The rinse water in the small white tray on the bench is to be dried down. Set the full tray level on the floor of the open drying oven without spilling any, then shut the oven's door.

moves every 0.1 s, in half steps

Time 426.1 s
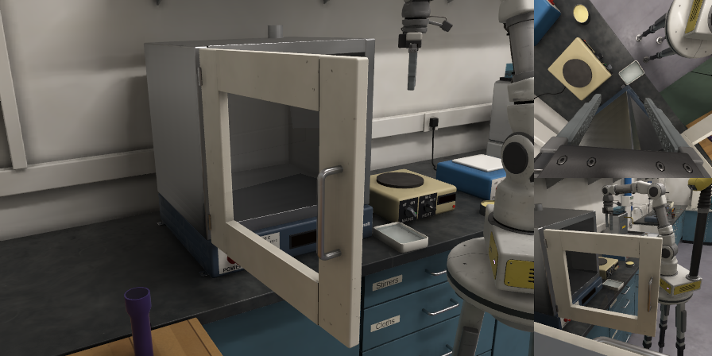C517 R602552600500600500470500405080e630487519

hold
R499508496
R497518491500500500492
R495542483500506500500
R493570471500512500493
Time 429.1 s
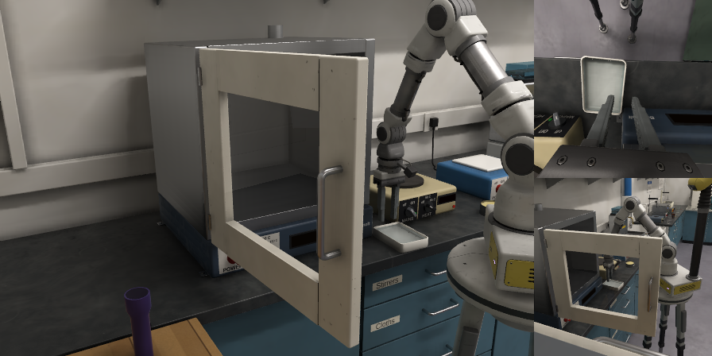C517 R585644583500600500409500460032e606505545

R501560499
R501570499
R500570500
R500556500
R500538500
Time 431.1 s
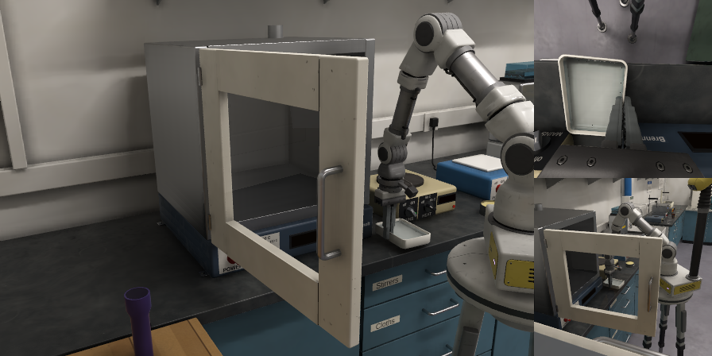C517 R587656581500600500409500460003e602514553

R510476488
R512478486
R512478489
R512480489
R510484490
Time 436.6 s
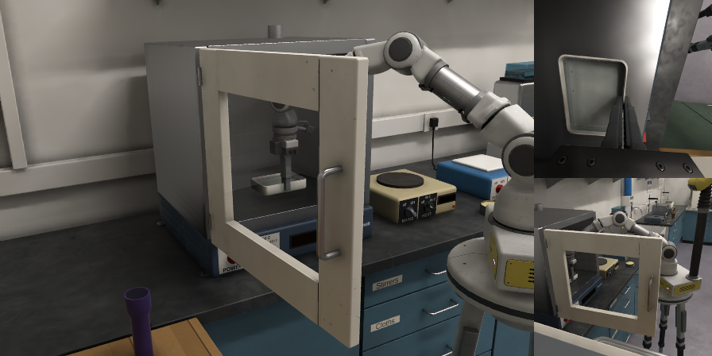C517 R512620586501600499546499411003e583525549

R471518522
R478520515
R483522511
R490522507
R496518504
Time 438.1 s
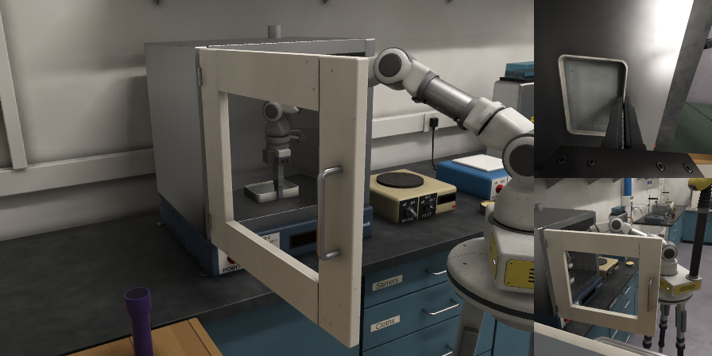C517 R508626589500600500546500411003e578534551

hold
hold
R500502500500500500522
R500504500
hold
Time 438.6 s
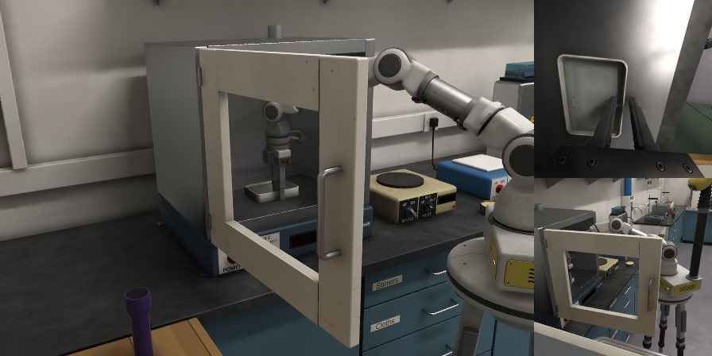C517 R508627589500600500546500411025e578534551

hold
hold
R499494501
R500486500
R500472500
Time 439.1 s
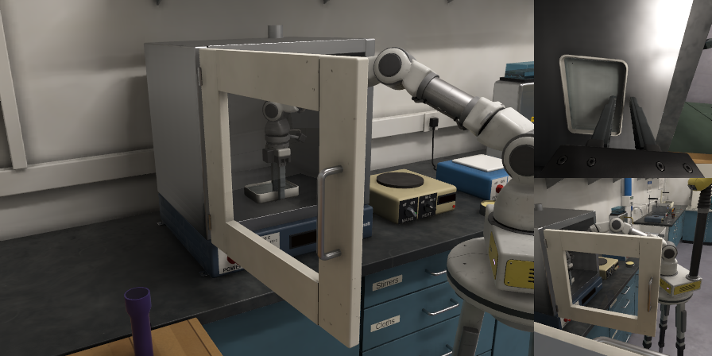C517 R508625589500600500546500411025e578534551

R500460500
R499458501
R500466500
R500480500
hold
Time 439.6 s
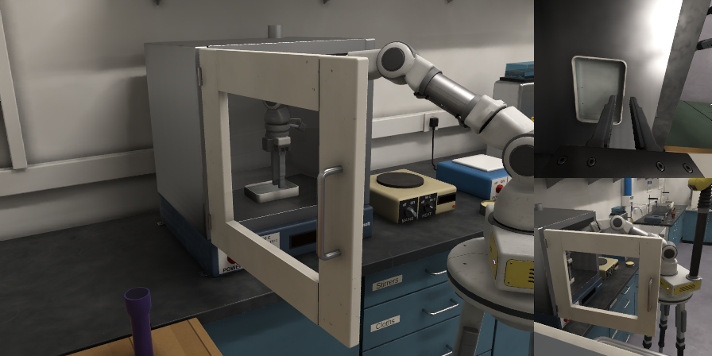C517 R508618589500600500546500411025e580531549

R500498500
hold
hold
R506500486
R515502469
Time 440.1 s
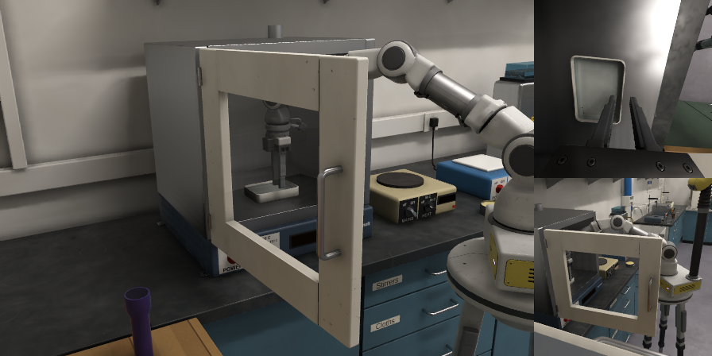C517 R508618588500600500546500411025e580530549

R529502437
R537504414
R544500391
R545494384
R544482386
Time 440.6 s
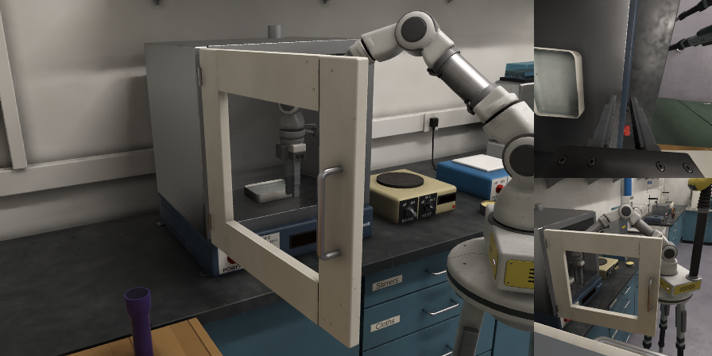C517 R518618565500600500546501411025e587514540

R543472387e539436448
R541462388
R538454388499500499494
R537448390
R534446392499500499495
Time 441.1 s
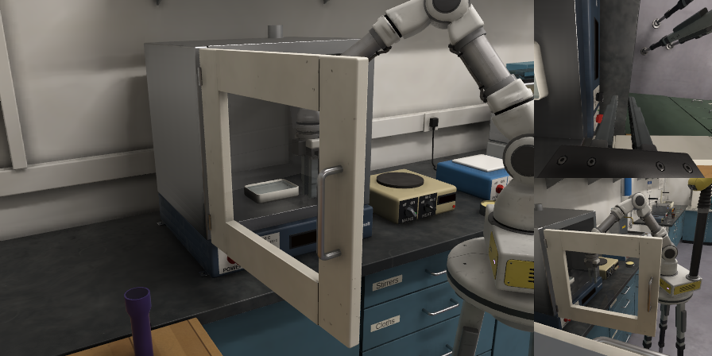C517 R527607538500600500546500411014e597499526

R535444394
R534440395500500500496
R532438397
R532436397499500499497
R531436398
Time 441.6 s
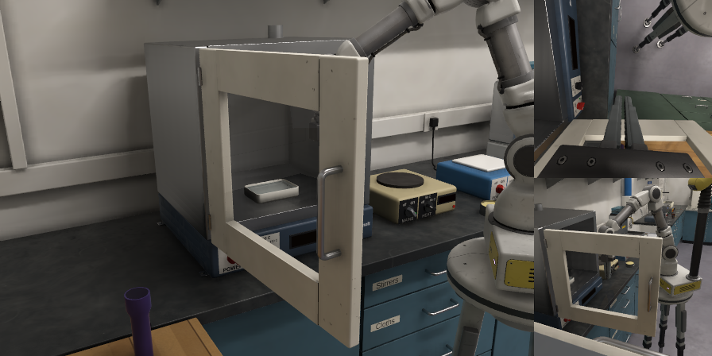C517 R535593513500600501546501411005e609489510

R529434399499500499495
R529432396
R529434396
R529434396
R528434398
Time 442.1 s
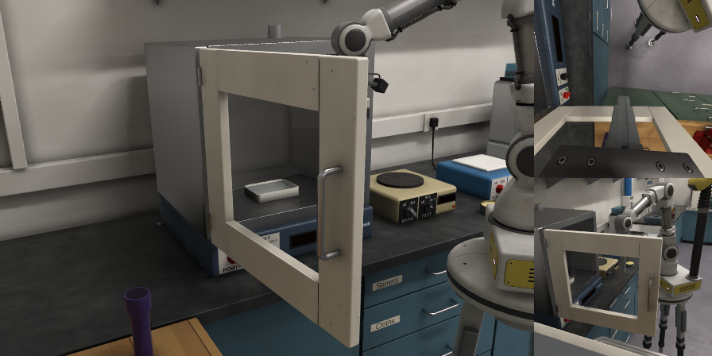C517 R541578491500600500546500411000e621485499

R527432399
R525432398
R524432396
R522432395
R518434396
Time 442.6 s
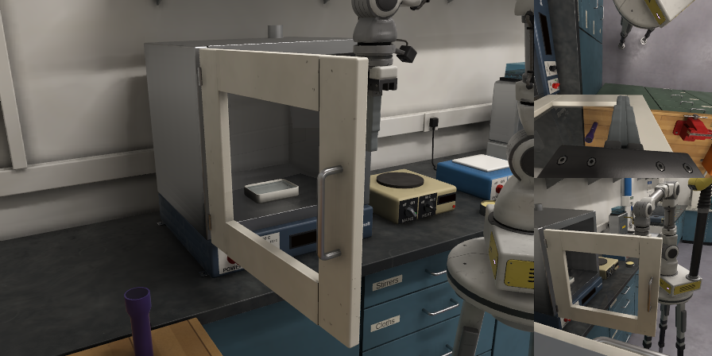C517 R548562466500600500546500411000e627484493

R515434396
R513436393
R508440391
R500444388
R490446389
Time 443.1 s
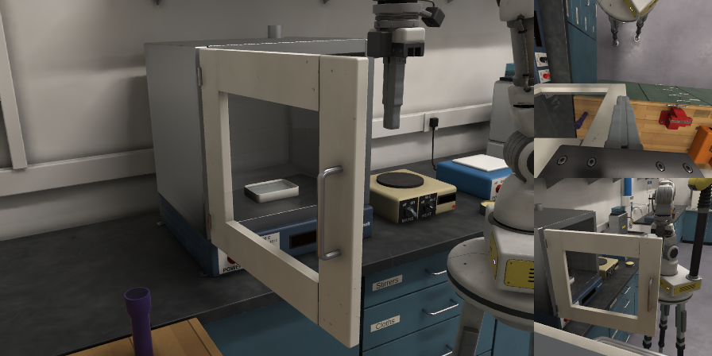C517 R550545438500600500546500411000e618486492

R472452390
R453458396499500501500e386548456
R430470415496500504500
R410480439494500505500
R402490476495500507500
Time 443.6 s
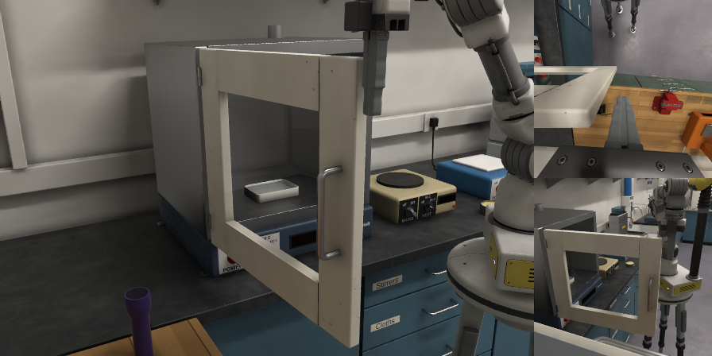C517 R536537417498600498546499411000e593496481

R403498510497500506500
R416500551
R433500575500500503500
R458500572
R480498554
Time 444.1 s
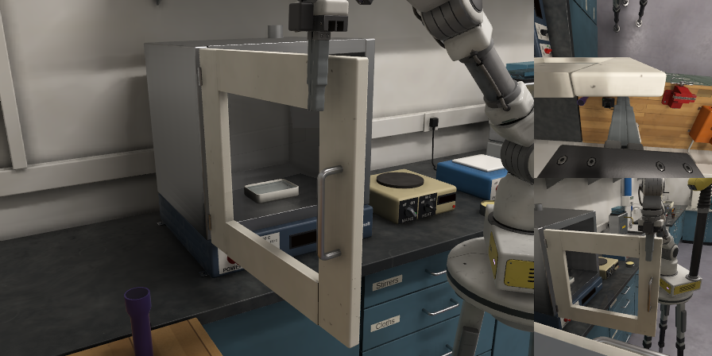C517 R519537429496600497546500411000e584502481

R495498527
hold
hold
hold
R500500500
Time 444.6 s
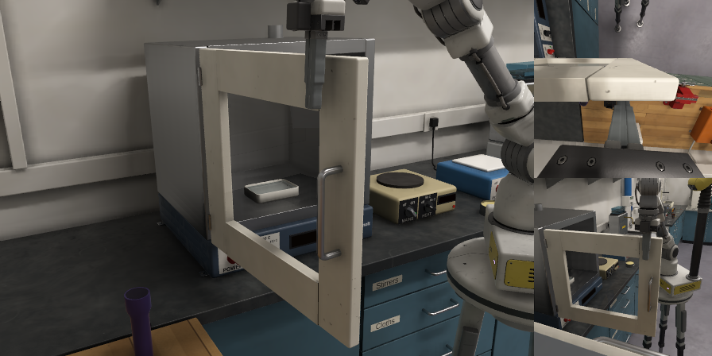C517 R519537432496600498546500411000e585501483

hold
hold
Re507496496
hold
R504500502e517490492
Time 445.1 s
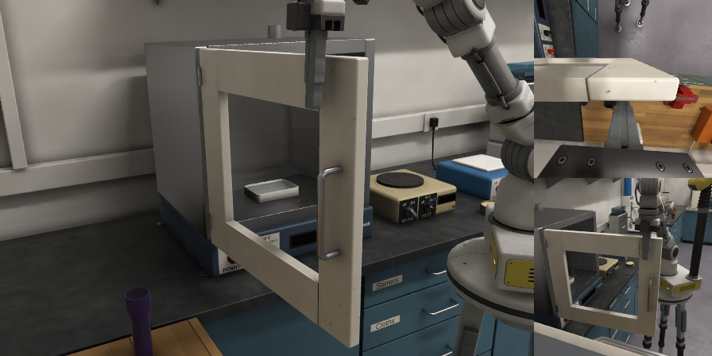C517 R519537432496600498546500411000e586501483

R511500506e524484500
R522500515e534478510
R535500523501500499500
R545500531
R551500535502500496500
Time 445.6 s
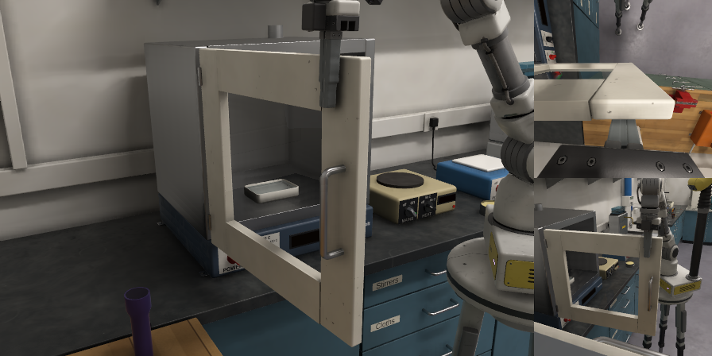C517 R525537436496600498546500411000e594496486

R561498542502500496500
R567498549503500494500
R576500561503500494500
R584500573
R587500585
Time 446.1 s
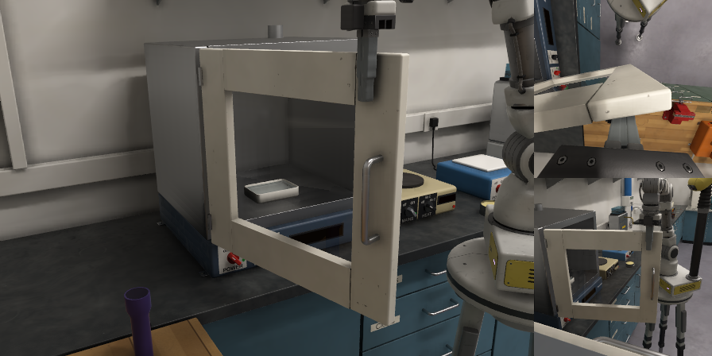C517 R541537448500600500546500411000e614487492

R587498591
R581498594
R577500598
R571500603
R565500606
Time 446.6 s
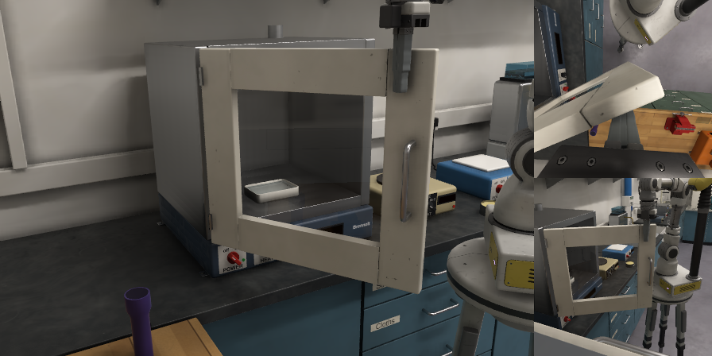C517 R562537474499600499546500411000e644484489

R561498610
R555500612
R549500615
R541500618
R536500619
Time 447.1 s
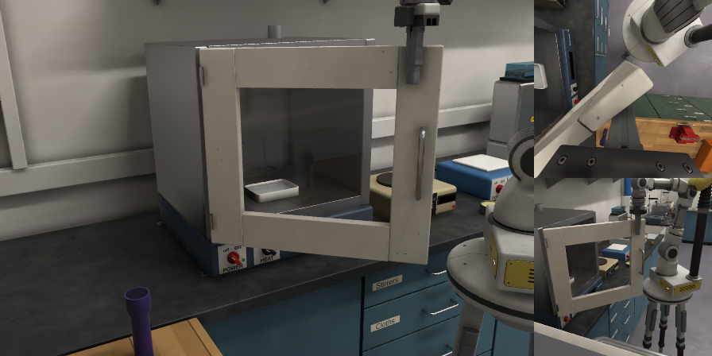C517 R574537498500600499546500411000e657486485

R531500621
R524500623
R518500625
R511500626
R505500626
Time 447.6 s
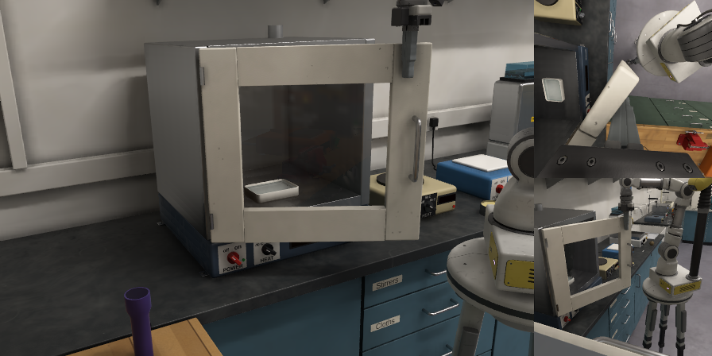C517 R579537531500600499546499411000e654485488

R498500624
R491500626
R485500623
R480500620
R476500609
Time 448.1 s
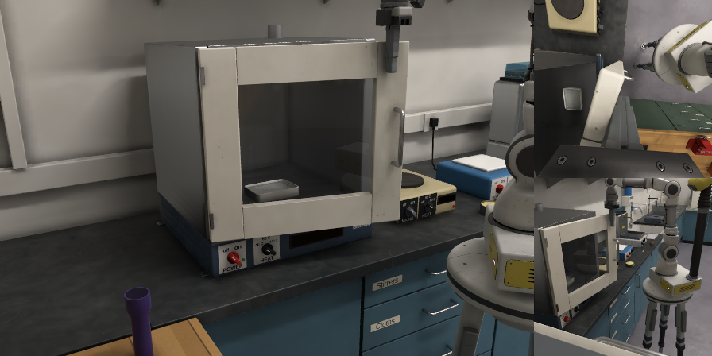C517 R577537557500600499546499411000e637484498

R475500597
R474502581
R478502567
R481500556
R481500547
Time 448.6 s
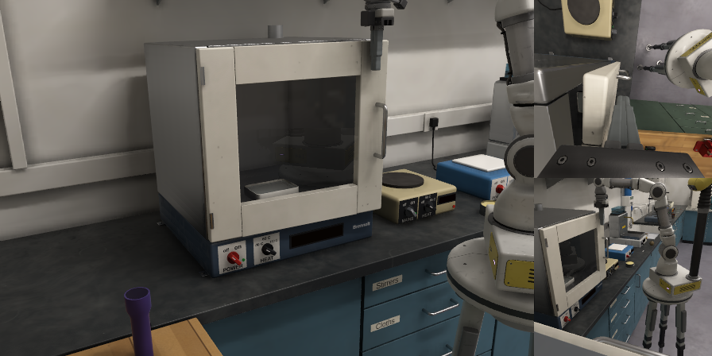C517 R571537578500600500546500411000e622486509

R482500539
R485500533
R488500528
R492500521
R494500514
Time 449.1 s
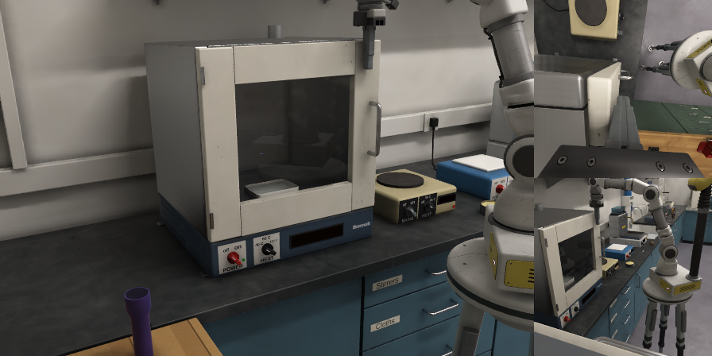C517 R568537585500600500546500411000e616489515

hold
hold
R503498494
R508496482500500500510
R523492457500500500508
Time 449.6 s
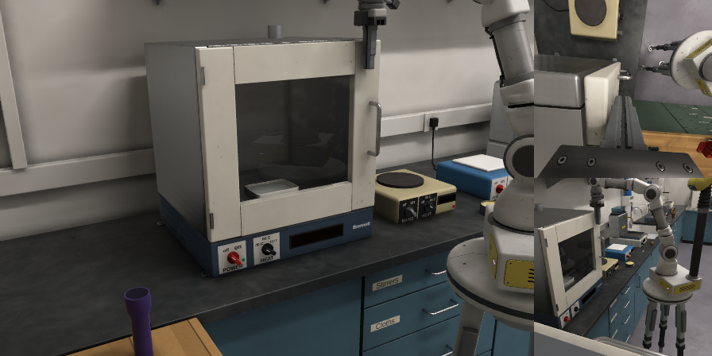C517 R569537584500600500546500411005e617488514

R535488435500500500540
R543484417500500500540
R547484407500500500540
R547484410499500499540
R544486421499500499540
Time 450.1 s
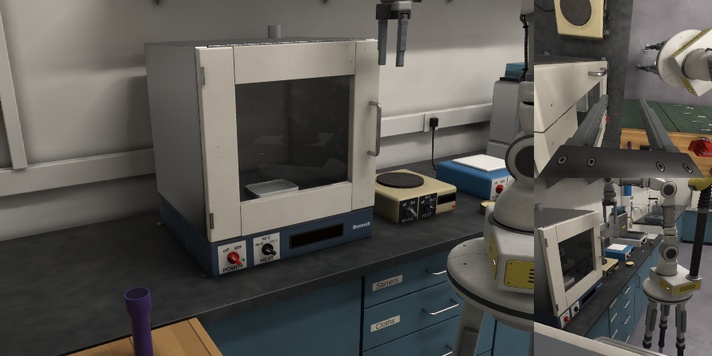C517 R580533563500600500546500411062e633484501

R529490443
R518494464
R508498482
hold
R500500500
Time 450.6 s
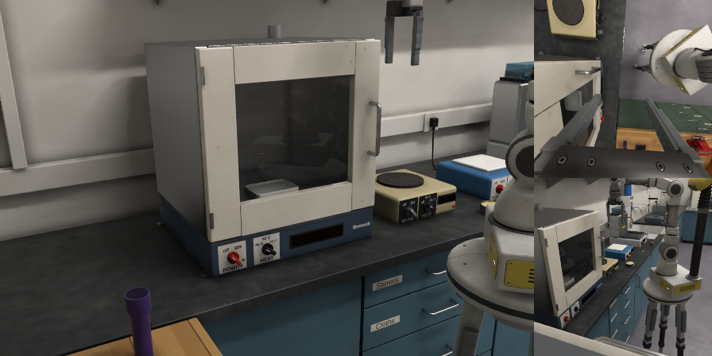C517 R583532557500600500546500411080e641484496

R500500500
hold
hold
hold
hold
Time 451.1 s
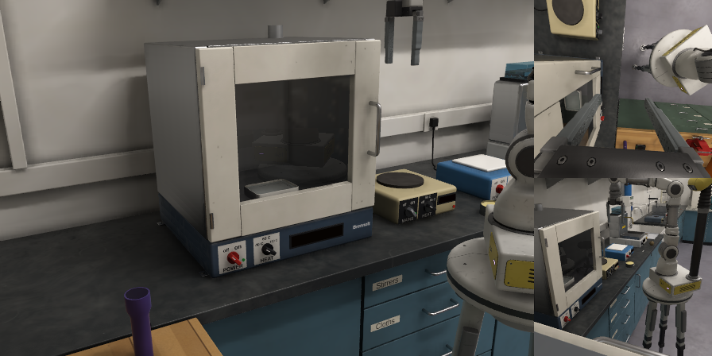C517 R583532557500600500546500411080e641484496

hold
hold
hold
hold
hold
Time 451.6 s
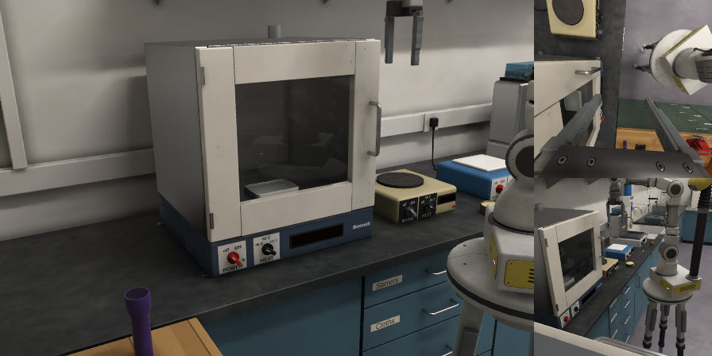C517 R583532557500600500546500411080e641484496

hold
hold
hold
hold
hold
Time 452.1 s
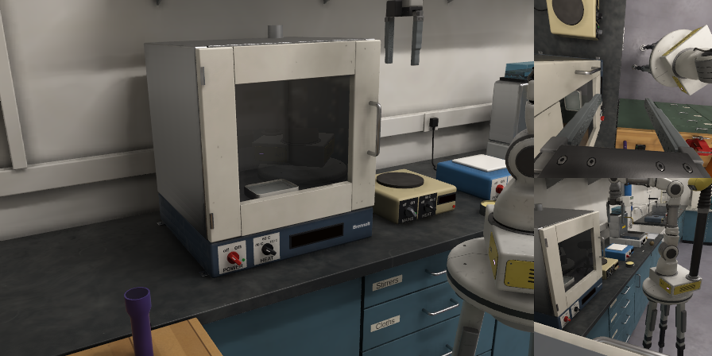C517 R583532557500600500546500411080e641484496

done
